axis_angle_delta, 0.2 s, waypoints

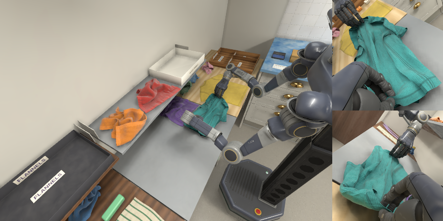R 484 -260 83, 2 31 -95, 8 95 31, 0, tips 17 41 123, 22 56 126, 4 56 125, -13 50 121, -28 52 109. L 509 107 65, 0 0 -100, 8 100 0, 0, tips 15 -44 122, 21 -57 125, 4 -55 124, -13 -52 122, -27 -53 109. Base. Camera 247 786 978, 43 -56 -71, -84 -54 -8

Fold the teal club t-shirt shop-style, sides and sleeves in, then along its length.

right position: 0.0 0.0 0.0; rotation: 0.04 0.12 0.99 0.5; thumb: 0.0 1.3 -0.5; index: -0.1 -1.0 -0.3; middle: 0.0 -0.5 -0.2; ring: 0.0 0.0 0.0; little: 0.0 0.1 0.0
left position: -0.2 0.7 -0.1; rotation: 0.04 0.12 0.99 0.5; thumb: 0.1 -0.8 -0.3; index: -0.1 0.9 -0.3; middle: 0.0 0.1 -0.1; ring: 0.0 0.0 0.0; little: 0.0 0.0 0.0
base: 0.0 0.0 0.0
